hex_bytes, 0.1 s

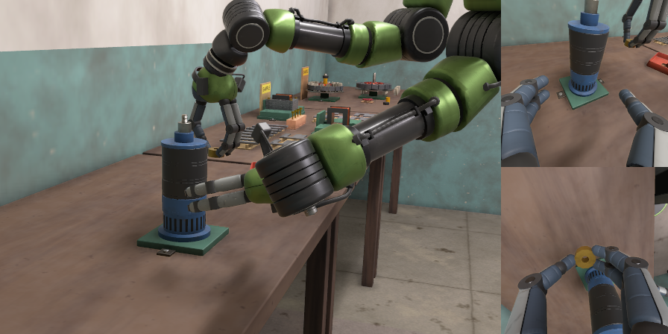R -60 222 1116, 4 100 -2, 85 -4 -53, 22, tips 0 -20 144, 12 19 146, -12 18 146. L -31 248 895, -63 34 70, 75 0 66, 104, tips 0 61 145, 12 -60 147, -12 -60 147. Base. Camera 357, 1 23 97, 100 -2 0

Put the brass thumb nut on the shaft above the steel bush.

7C081071F80080B729F288008008008008008008008008008008008008008008002BB800800800800800800800800800800800800
